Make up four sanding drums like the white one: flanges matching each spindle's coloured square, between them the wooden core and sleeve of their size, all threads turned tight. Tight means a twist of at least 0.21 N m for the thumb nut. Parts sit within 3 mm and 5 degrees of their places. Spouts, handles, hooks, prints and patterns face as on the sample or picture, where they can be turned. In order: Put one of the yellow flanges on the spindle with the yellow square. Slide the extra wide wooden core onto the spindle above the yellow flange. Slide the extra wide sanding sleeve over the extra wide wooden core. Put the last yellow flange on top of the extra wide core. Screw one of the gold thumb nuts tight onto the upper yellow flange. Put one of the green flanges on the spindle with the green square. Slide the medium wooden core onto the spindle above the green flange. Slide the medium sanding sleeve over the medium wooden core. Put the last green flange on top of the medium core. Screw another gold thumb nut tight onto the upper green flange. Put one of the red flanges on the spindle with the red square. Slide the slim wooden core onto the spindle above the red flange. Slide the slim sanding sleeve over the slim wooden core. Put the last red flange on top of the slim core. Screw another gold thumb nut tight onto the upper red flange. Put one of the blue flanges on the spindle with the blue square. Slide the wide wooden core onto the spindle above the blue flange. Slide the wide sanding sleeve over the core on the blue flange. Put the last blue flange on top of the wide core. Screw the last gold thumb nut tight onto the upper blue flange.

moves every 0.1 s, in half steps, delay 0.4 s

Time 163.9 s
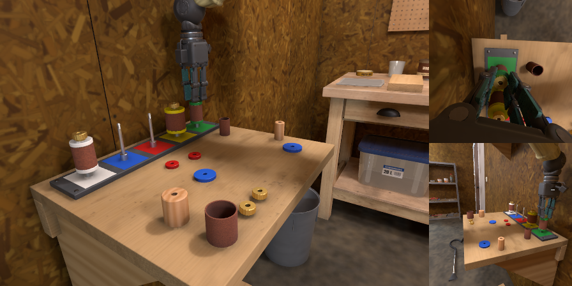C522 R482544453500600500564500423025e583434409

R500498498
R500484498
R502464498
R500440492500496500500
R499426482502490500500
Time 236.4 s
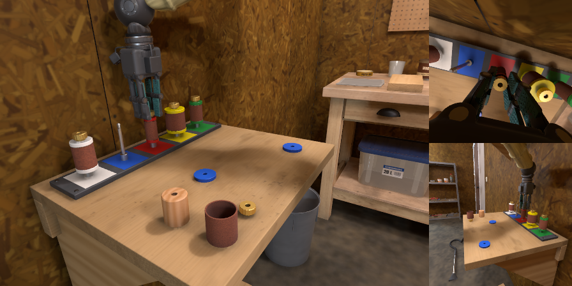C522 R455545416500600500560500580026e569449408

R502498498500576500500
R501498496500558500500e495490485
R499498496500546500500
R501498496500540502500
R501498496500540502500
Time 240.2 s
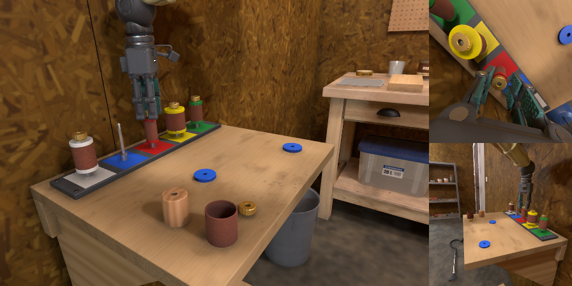C522 R456545415500600500496500400035e559435381

R500498502500418500500
R500500502500422500500
R500500500500450500500
hold
hold
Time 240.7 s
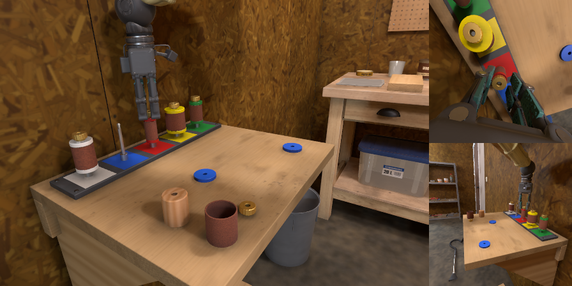C522 R456545415500600500521500402035e560435383

R500498498500500500482
hold
hold
hold
R502500498500502500500
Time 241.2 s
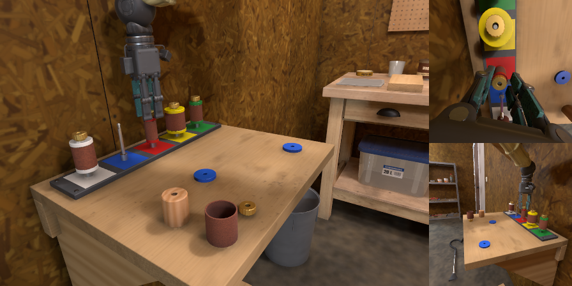C522 R456545415500600500556500417034e562437388

R502500498500506500500
R502500498500510500500
hold
hold
R504498497500504500514
hold
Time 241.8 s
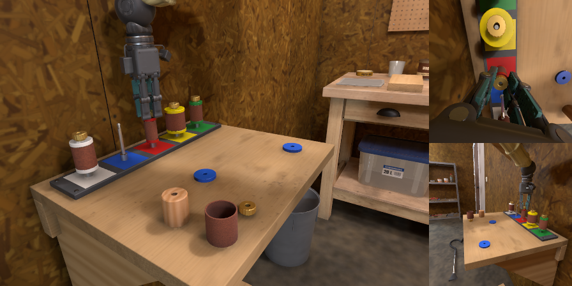C522 R455545416500600500555500417025e562437387

R502498498
hold
R500498500500498500500
R502488498500494500500
R505474495500486500500
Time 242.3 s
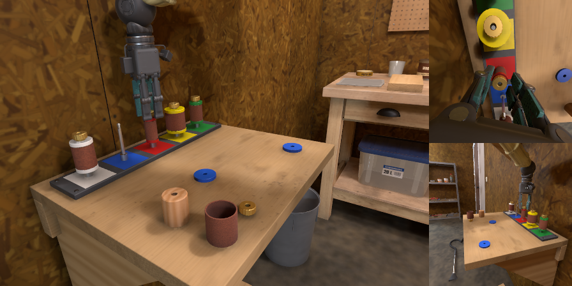C522 R456545416500600500552500415039e562436387

R517464480500476500500
R532466465502470500500e534460506
R547480446502466500500
R558500434500464500522
R561520429500462498500
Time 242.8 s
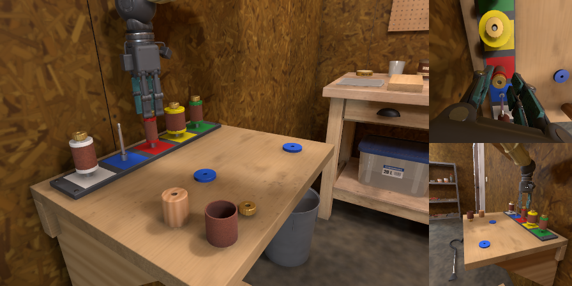C522 R456543415500600500556500417039e563435387

R561532429500462498500e534470506
R560540431500462498500e528478509
R559544436500462498500e522484508
R557552438500462498500
R552556441500462500500
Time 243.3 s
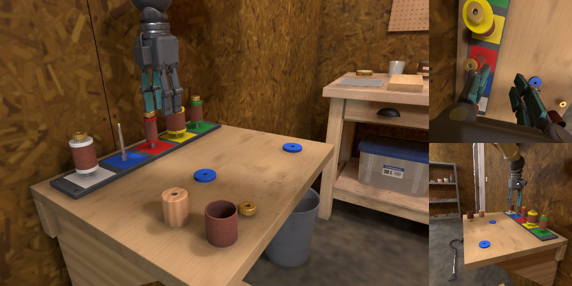C522 R468540401499600500579501439060e573423387

R545556448500464500500
R538554456498464498500
R528542468498466498500e498516519
R517528480500470500500e500514518
R508512490500480500500
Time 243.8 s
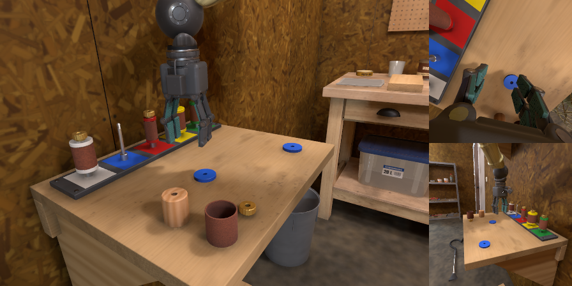C522 R484553384500600501596501471061e578419388

hold
hold
R500500500
hold
hold
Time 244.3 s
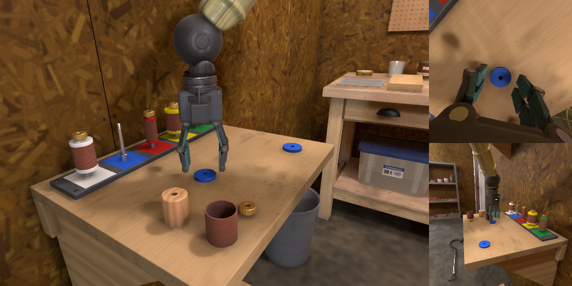C522 R491563377500600500600500499061e578421391

R500512500
R500522500
R498528500
R498522500
R500514500
R502504498
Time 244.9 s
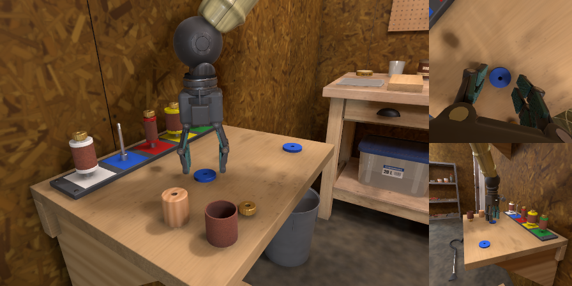C522 R491564377500600500600500499061e577422391

hold
R500498500500500500477
hold
hold
hold
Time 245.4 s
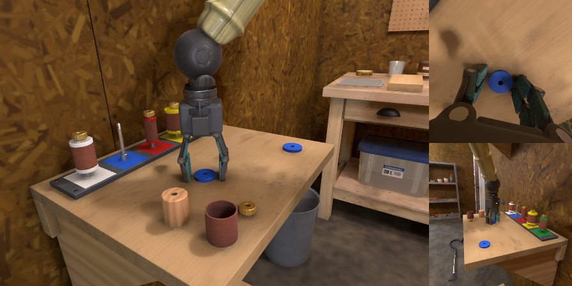C522 R491568377500600500600500499061e574424391

hold
hold
R498486500
R490470502500498500500
R470450512500492500500e513498512
R449438520500488500500e509506517
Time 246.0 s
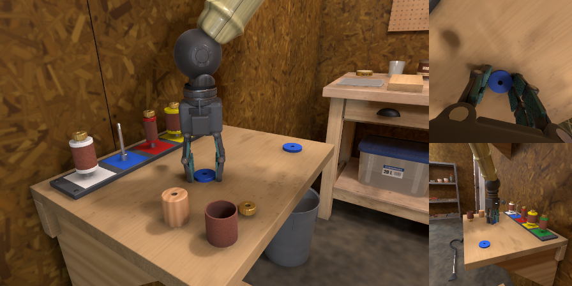C522 R491568377500600500600500499046e575424391

R432434528500484500500e499514516
R423436531500478500500e488522513
R417440535502476500500e480530510
R413446535502476502500
R410452538500474502500
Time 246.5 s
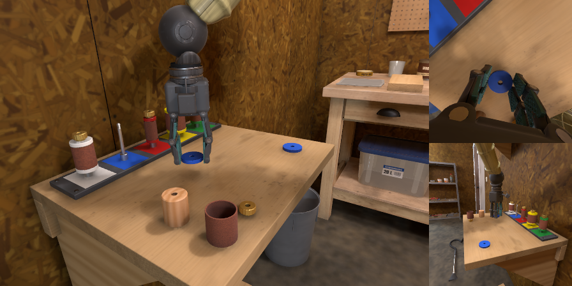C522 R483557380500600500600500505046e577424393

R408460538500474502500
R410472538500478500500e449560492
R417484533502482502500e447562488
R436496525502486502500
R458502516502490502500
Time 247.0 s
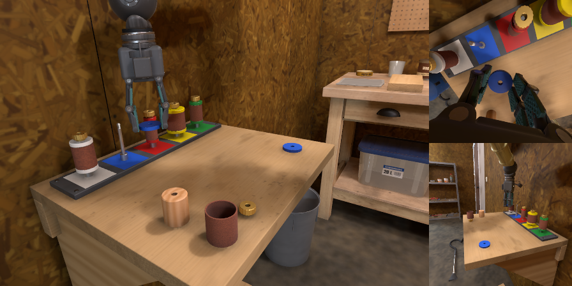C522 R459542390501600500596500528046e570432395

R481502508
R496500501500498502500
hold
hold
R500500498
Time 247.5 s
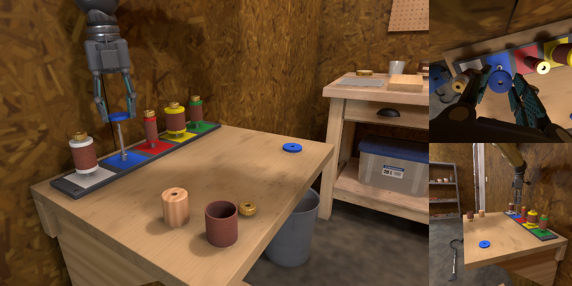C522 R442540397501600500591499541046e558447392

hold
hold
R500500498
hold
hold
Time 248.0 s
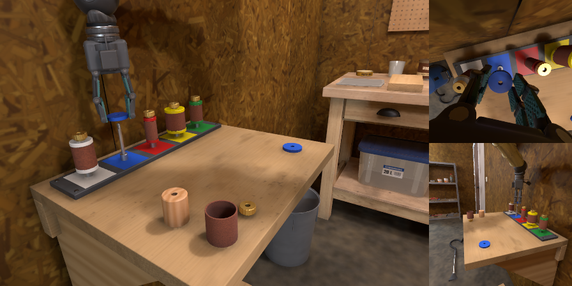C522 R442540397500600500591500541046e558447391

hold
R500506500
R500516500
R500524498
R500526498
R500540500
R500554500
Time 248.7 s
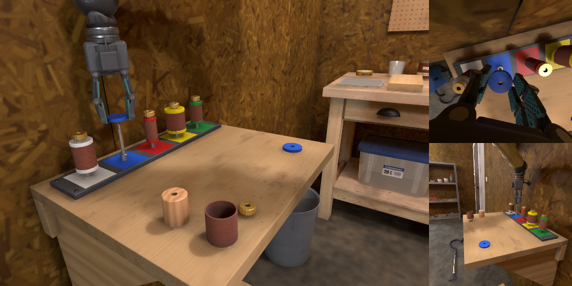C522 R442541397500600500591500541046e557447391

R500564498
R500564498e487532507
R500550498e491528508
R500532500
R502512500
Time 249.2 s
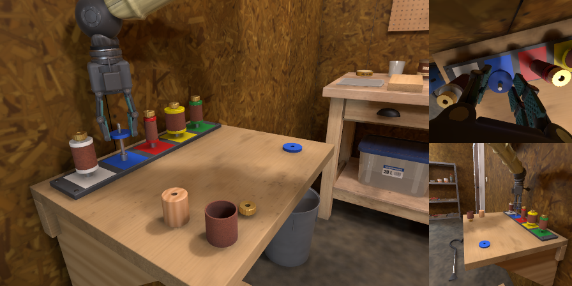C522 R442552397500600500591500541046e555452391

R502502500
hold
hold
R500500500500500500511
hold
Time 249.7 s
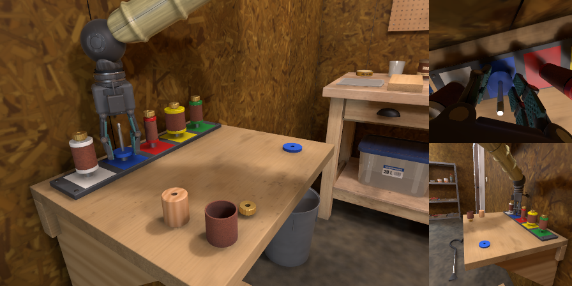C522 R442562397500600500591500541046e553457393

hold
hold
R500490498
R500474498
R506454491
R516434478
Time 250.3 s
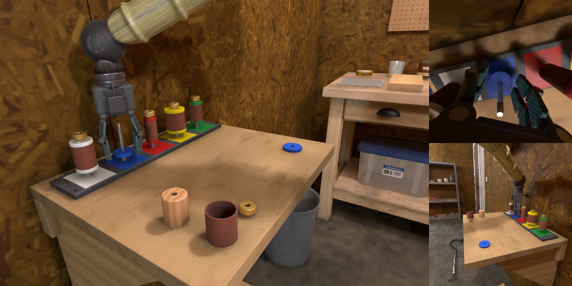C522 R442562397500600500591500541057e553457393

R530434455
R547452428e536432495
R558476411e537434491
R563494406e532440486
R565508404500500498497e525448481
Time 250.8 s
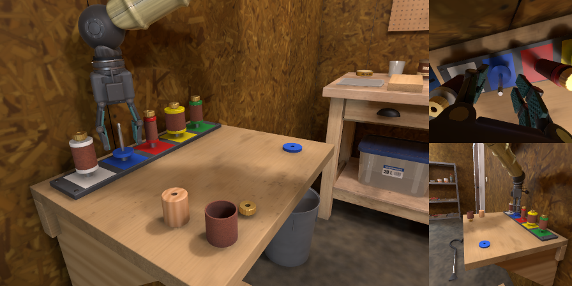C522 R443553395500600500591500541057e556451392

R563514404e520454478
R565518404e515458473
R563518406e515462471
R562518408e510466467
R558516411e508468466
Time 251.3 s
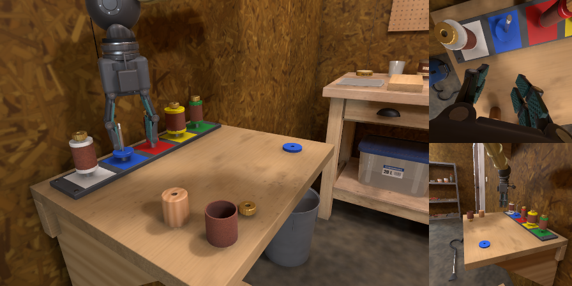C522 R458547373500600500591500541057e565434388

R547510428e506472470
R534506446e504482479
R521502469
hold
hold
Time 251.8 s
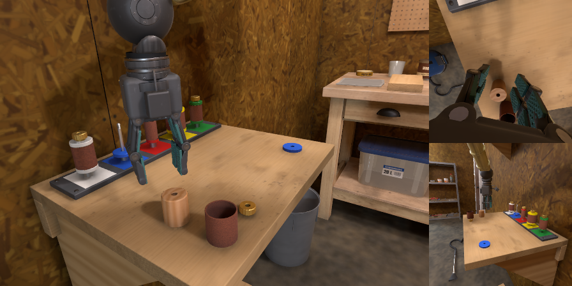C522 R475552349500600501591500541054e568423380

R500500500
hold
R500506500
R498516500
R498528502
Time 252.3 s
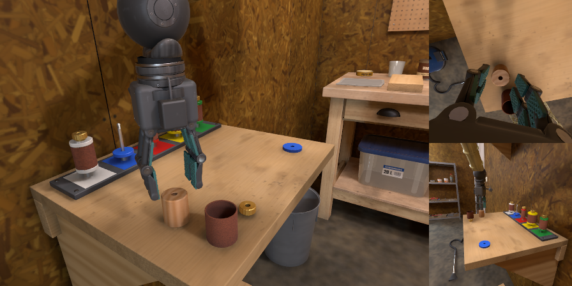C522 R480553341500600500591500541054e569420376

R500538502
R500538500
R500530498
R500518498
hold
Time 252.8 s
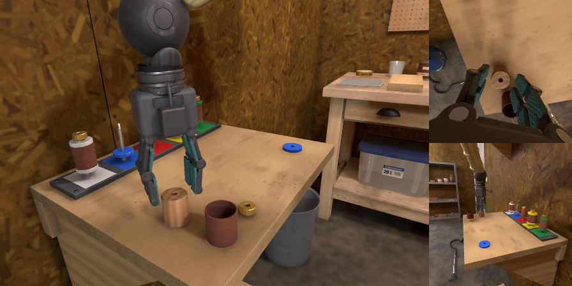C522 R480556342500600500591500541054e567422376

hold
R502498500500500500478
hold
R500500500
hold
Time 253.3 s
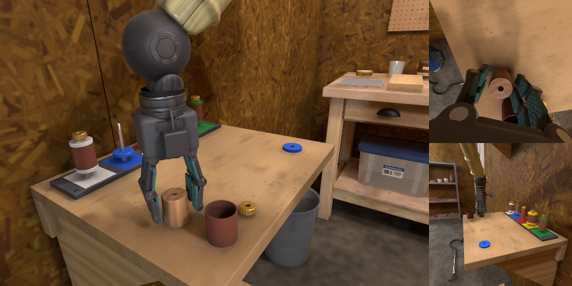C522 R480563342501600500591499541054e564425375

hold
hold
R497486505500500502490e508498509
R492470512e515494515
R479452531
R467442549
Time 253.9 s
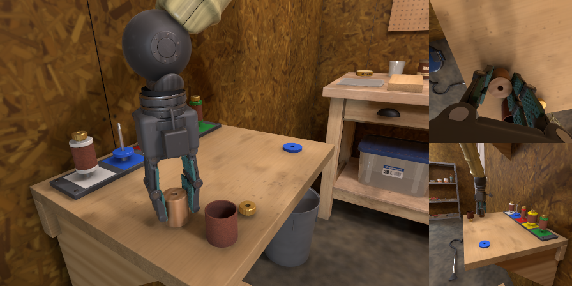C522 R480563342501600500591499541039e564425375

R456440566500500498500
R448442577
R446448580e503520534
R444454580e498524531
R443456584e493528526
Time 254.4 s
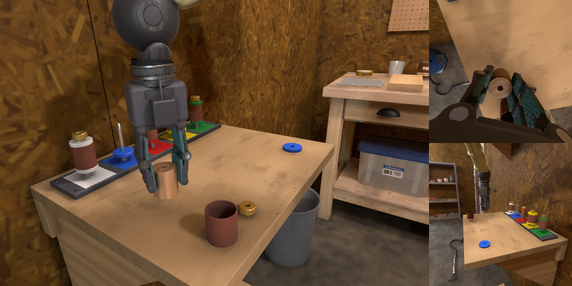C522 R474552350500600500591500541039e568423379

R443460584
R443466584
R441470585
R443482583
R446490576e469552508
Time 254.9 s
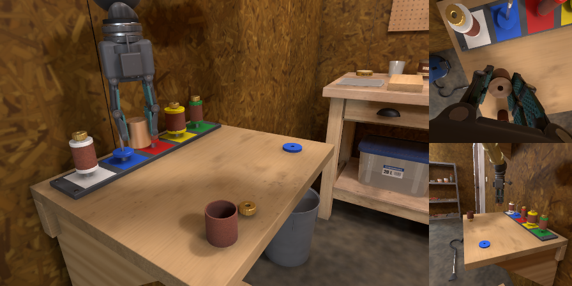C522 R459539372501600500591499541039e568429388

R460500557
R475504538
R489502516
hold
hold
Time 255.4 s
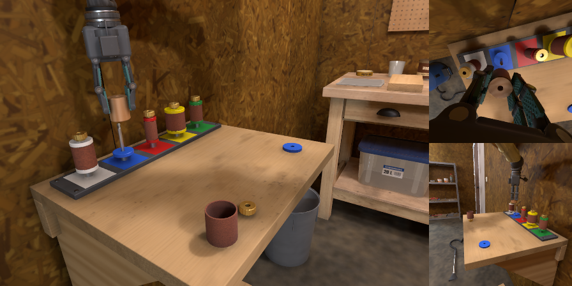C522 R444534394501600499591500541039e561441391

hold
hold
R500508500
R498516500
R498522500
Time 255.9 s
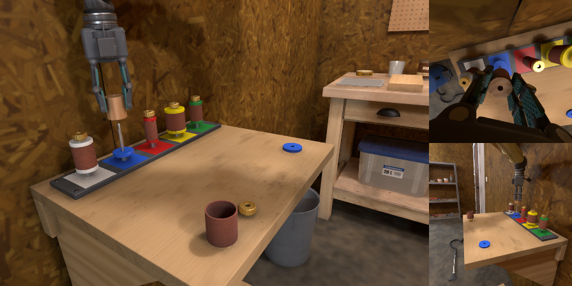C522 R442534397500600500591500541039e559445391

R500524498
R502532498
R500544498
R500558498
R500562500e491528508
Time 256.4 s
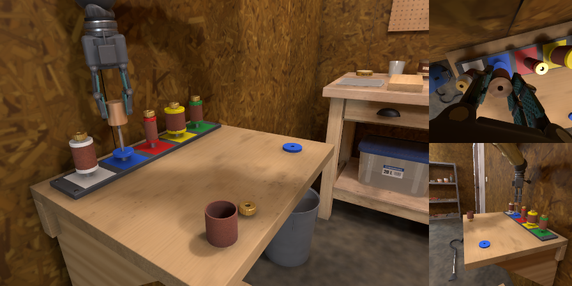C522 R442538397500600500591500541039e558446391

R500548500e494524509
R502528500
R502512498
hold
hold
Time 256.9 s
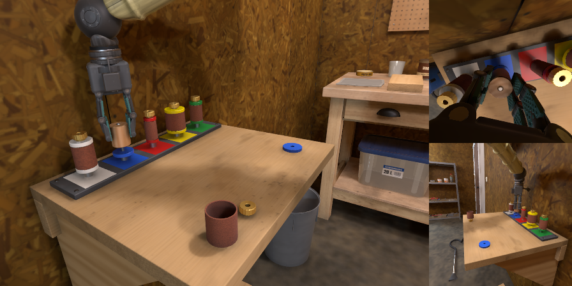C522 R442552397501600500591500541039e555452391

R500500500
R500500500500500500512
hold
hold
hold
R500496500
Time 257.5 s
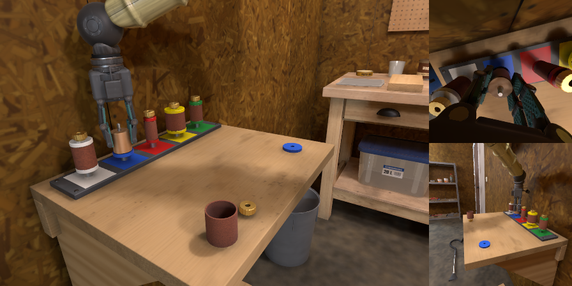C522 R442554397500600500591500541039e555453392

R500484500
R503468495
R511448486
R523440471
R543452449
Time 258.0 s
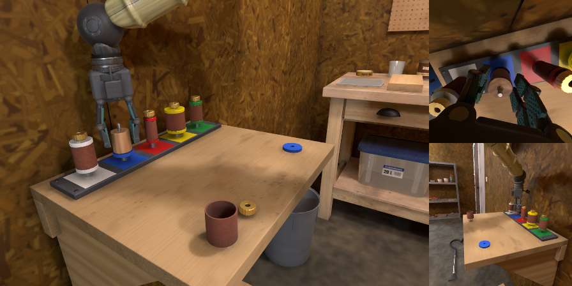C522 R442554397500600500591500541051e555453392

R559472427e543434500
R569490417e543440500
R569502415500500500509e537446493
R569512415e530450488
R569518415e526456485
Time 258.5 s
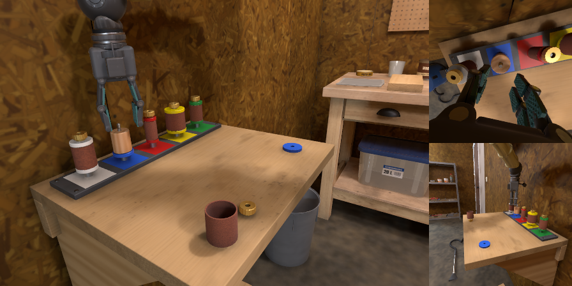C522 R448542389500600500591500541051e560443391

R571520415
R571522415
R567522418
R567522418e511470473
R569522417e509472472
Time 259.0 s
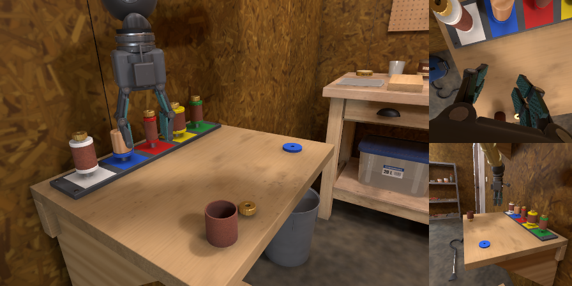C522 R467545367499600501591500541060e570428389

R567520418e508472466
R564518420
R559512427
R545506446
R528502466
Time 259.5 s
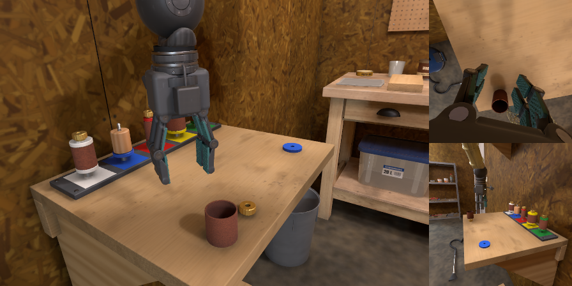C522 R486550345499600501591500541060e574417380

R513500483
R505500493
hold
R500500500
hold
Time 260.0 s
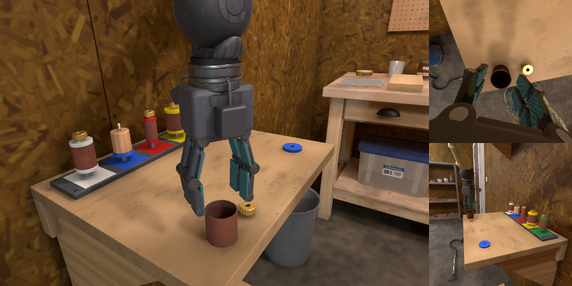C522 R498553331500600501591500541060e576411370

hold
hold
hold
R500500502
hold
hold
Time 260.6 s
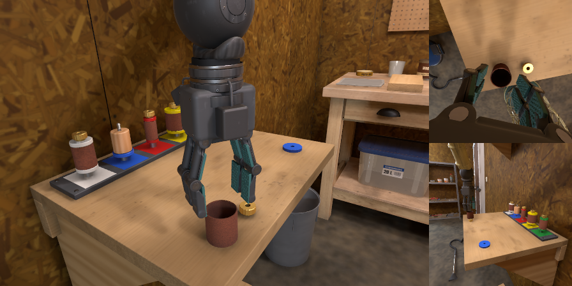C522 R498553330500600500591500541060e576411370

hold
R502510498
R502522498e489512504
R500534500e480518502
R498540500
R498534500
R500524500
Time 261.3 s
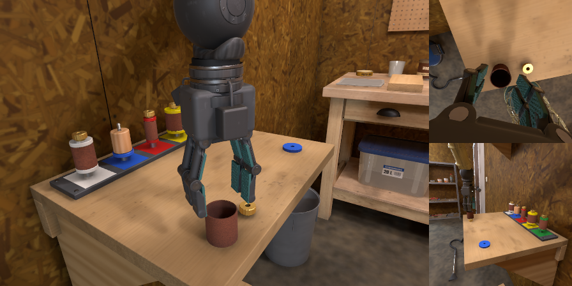C522 R498553331500600500591500541060e575411370

R500512500
hold
hold
R502498498500500500480
hold
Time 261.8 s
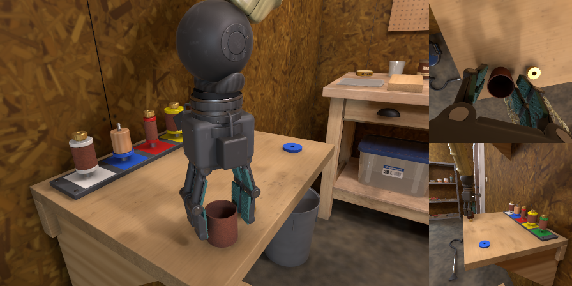C522 R498562331500600500591500541060e570415369

hold
hold
hold
R500500500500500500494
hold
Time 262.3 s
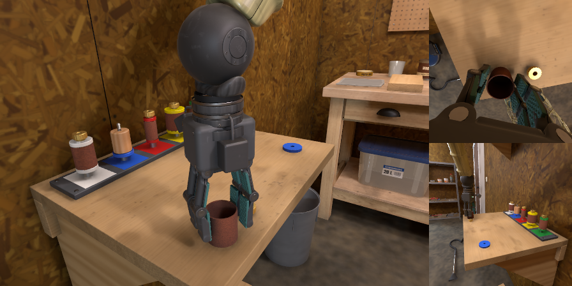C522 R498563331500600500591500541046e570415369

hold
R498486502
R493470507
R482452522e524492528
R467442541e524498540
R451446561e519508545
R442452568e510516543
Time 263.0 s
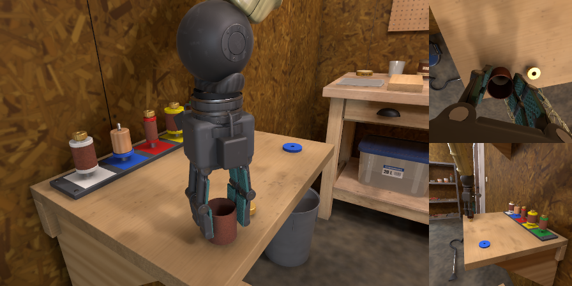C522 R498561331500600500591500541045e571415369

R439458573e503522538
R437462575e496522533
R435468576e492526530
R434472578e487530527
R434476578e484534522
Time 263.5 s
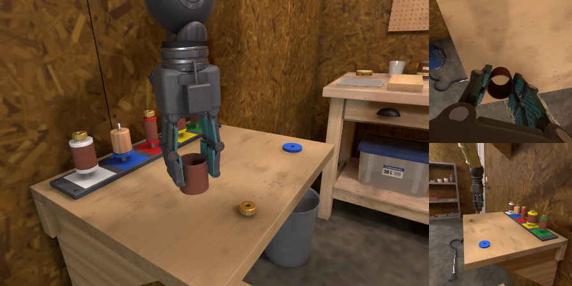C522 R486547345500600500591500541045e576415379

R434476578e481536520
R434480578e475540517
R434482578e472540514
R432484581e469544510
R434486578e464548505
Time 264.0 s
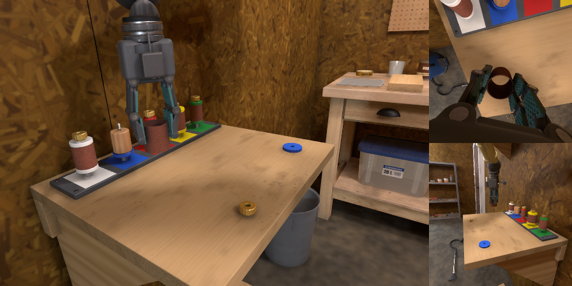C522 R470540364500600500591500541045e573423388

R437488573e464552503
R444492566
R459496549
R472498532
R486498513
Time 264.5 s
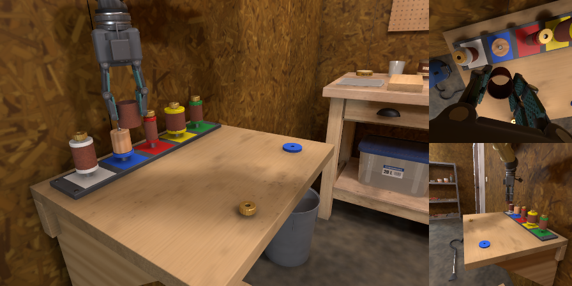C522 R452535385501600499591500541045e565435391

hold
hold
hold
hold
hold
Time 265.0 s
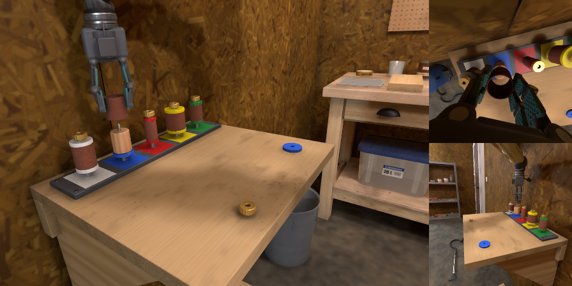C522 R442534397500600500591500541045e559445391

R500512500
R500526500
R500534498
R500532498
R502526498
R502522498
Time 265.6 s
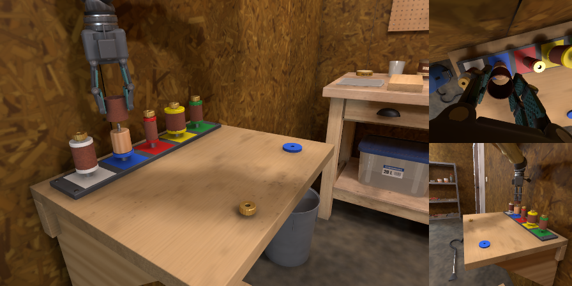C522 R442536397500600500591500541045e559445391

R500528500
R500542500e491524508
R500552500
R500554500
R500544500
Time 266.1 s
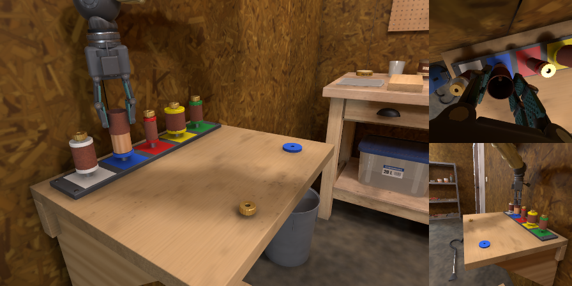C522 R442543397500600500591500541045e557448391

R500532500
R500518500
R500510500
hold
hold
